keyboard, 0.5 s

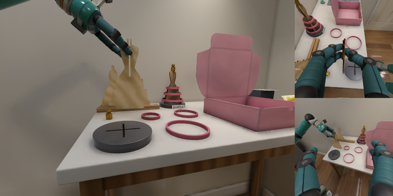R 220 -238 124, -55 29 78, 83 6 56, 126, tips 0 -75 146, 12 74 147, -12 74 147. L -57 -81 343, 74 64 21, 26 3 -97, 0, tips 0 8 145, 12 -8 146, -12 -8 146. Base. Head 8 8. Camera 133, 0 14 99, 100 0 0

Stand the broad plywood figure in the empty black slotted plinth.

L> a9 f9 s61 e1
